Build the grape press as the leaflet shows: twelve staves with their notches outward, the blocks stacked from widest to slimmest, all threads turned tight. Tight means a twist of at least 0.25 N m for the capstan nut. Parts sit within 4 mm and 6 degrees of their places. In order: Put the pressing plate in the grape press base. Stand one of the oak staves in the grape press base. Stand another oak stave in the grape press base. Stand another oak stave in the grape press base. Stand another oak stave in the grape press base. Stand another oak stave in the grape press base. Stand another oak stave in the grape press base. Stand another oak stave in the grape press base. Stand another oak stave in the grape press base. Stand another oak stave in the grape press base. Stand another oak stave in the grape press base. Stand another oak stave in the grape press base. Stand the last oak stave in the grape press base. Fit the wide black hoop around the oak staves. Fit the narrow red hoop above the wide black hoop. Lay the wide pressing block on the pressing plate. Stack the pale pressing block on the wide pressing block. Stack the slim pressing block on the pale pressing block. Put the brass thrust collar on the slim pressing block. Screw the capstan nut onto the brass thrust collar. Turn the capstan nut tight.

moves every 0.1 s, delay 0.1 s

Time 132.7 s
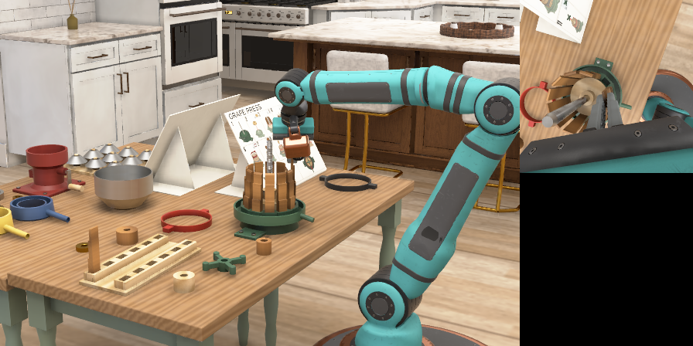C516 R521651807500595533600500499006

hold
hold
hold
hold
R500499499
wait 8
R501500500
R501501499
R502503498
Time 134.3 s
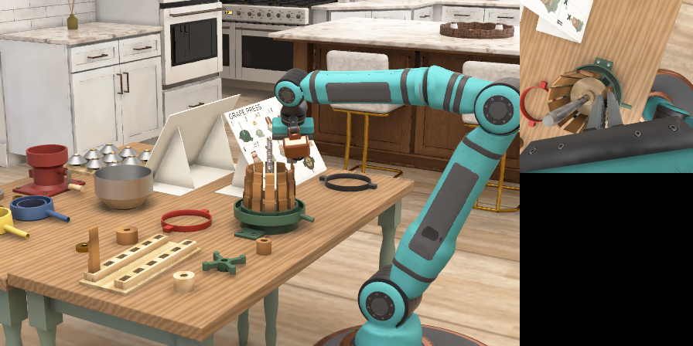C516 R521652807500595533600500499006

R502505497
R502506498
R501506498
R501506499
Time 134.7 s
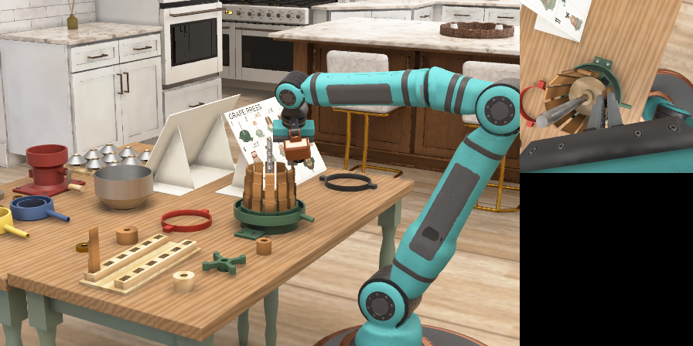C516 R522653806500595533600500499006

R501506499
R501506500
R501506500500500501500
R501506500
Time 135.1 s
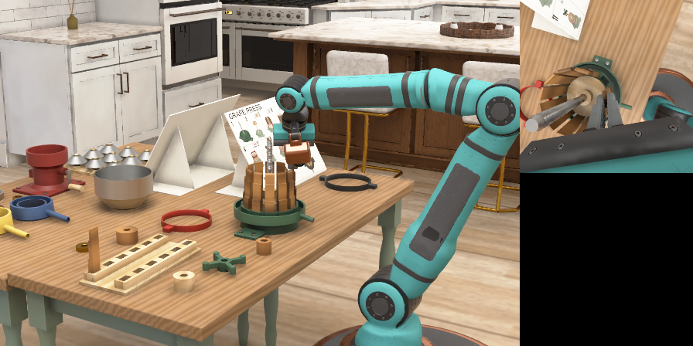C516 R522656806500595533600501499006

R501506500
R501506500
R501506500
R501505499500500501500
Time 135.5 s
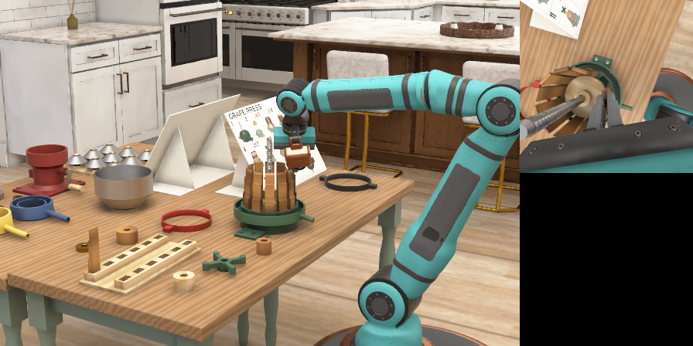C516 R522658806499595533600501499006

R501503499
hold
hold
R500499500500500500500
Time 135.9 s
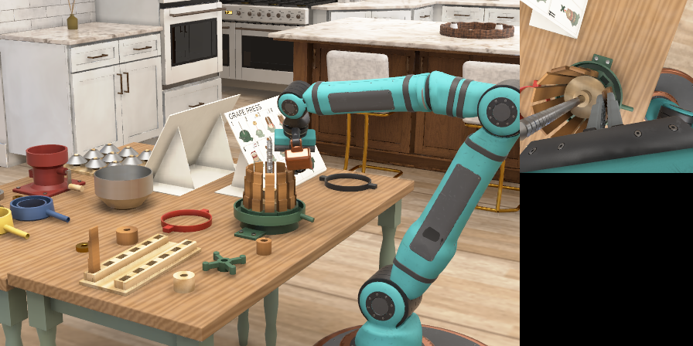C516 R522659806498594533600502499006

hold
hold
hold
R501499500500500500517
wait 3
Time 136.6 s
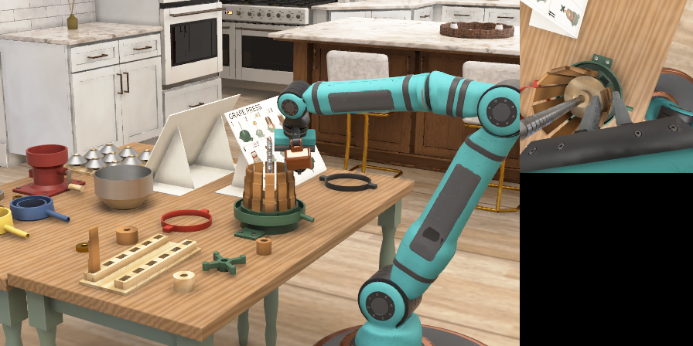C516 R522659806498594533600502499023

hold
R500496500
R500490500
R498479498
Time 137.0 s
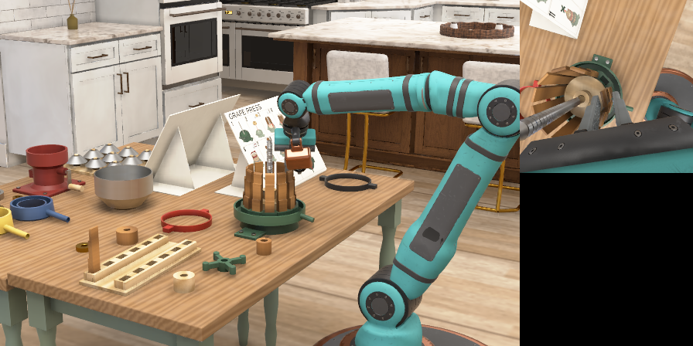C516 R522659806498594533600502499023

R495467494499500500500
R486464483499502500500
R475467470499503500500
R464478458498505500500
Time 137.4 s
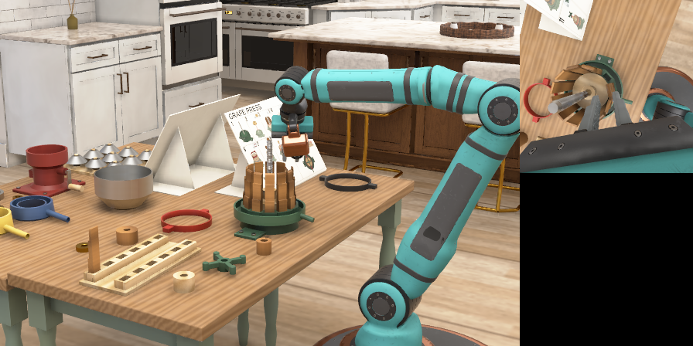C516 R519648802499595532600502498023

R458489452498505500500
R455497448497506500500
R453501445497506500500
R451502443497507500500
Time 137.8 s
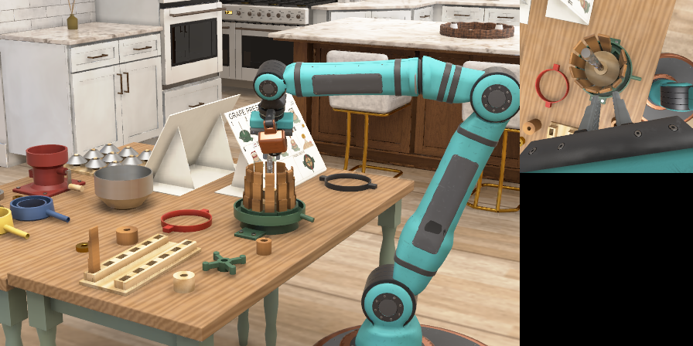C516 R505644786501595531600502491023

R448502443497506500500
R447502444497506500500
R446502445497506500500
R446503446497507501500
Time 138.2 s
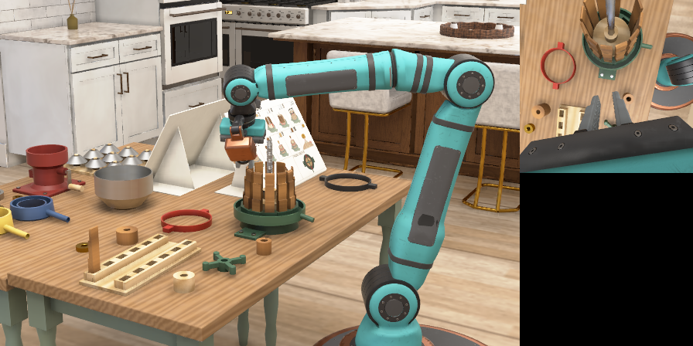C516 R487644766504596528599501483023

R445503447497507501500
R444502449497507501500
R443502450497507501500
R442502451497507501500
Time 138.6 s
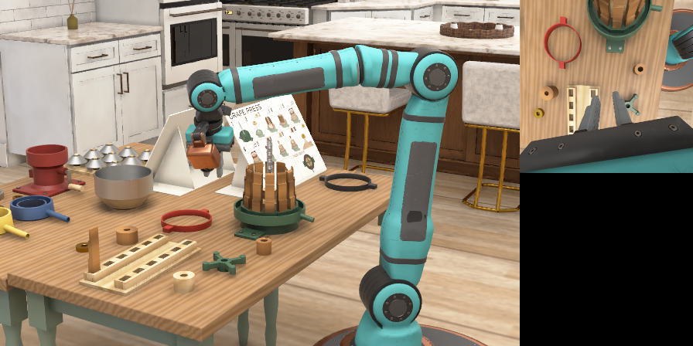C516 R467645748506597525597501475023

R441503453497506501500
R440502454497506501500
R439502456497506501500
R438502457497507501500
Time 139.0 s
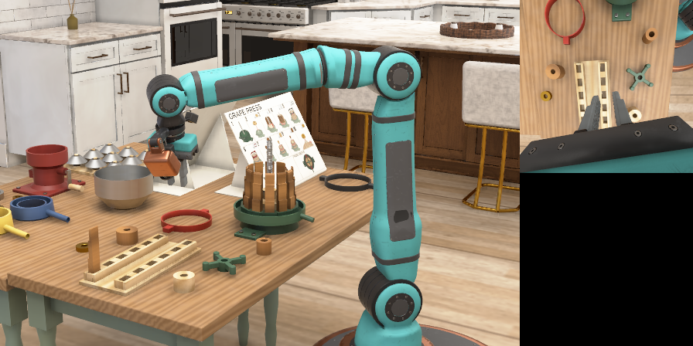C516 R446646731507597522594501467023

R437502459497507501500
R436503459498507501500
R436503460498506501500
R439507463498506501500
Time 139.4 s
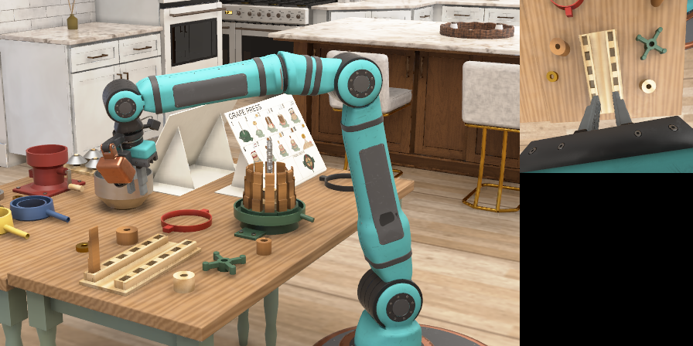C516 R424647716508598519591500459023

R444514467498506501500
R456522473498505501500
R470528481
R484527490
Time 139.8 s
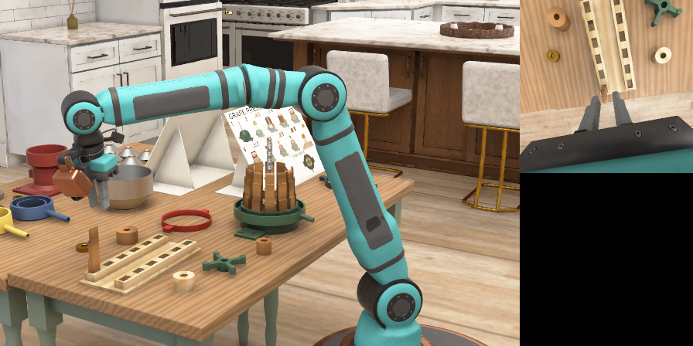C516 R404654704509598516588500453023

R494521496
R499513500
hold
hold
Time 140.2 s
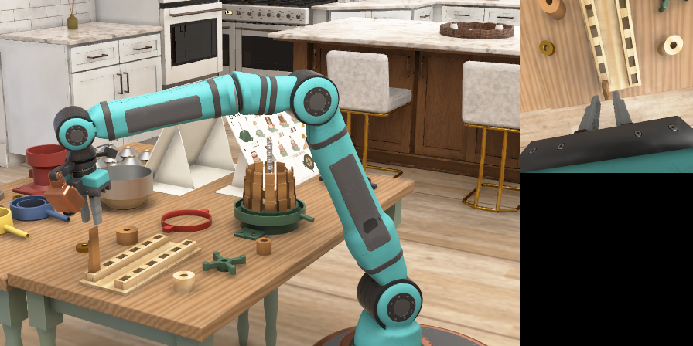C516 R402660703508598516588500453023

R501499500
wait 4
R502498501
hold
hold
R501498501
hold
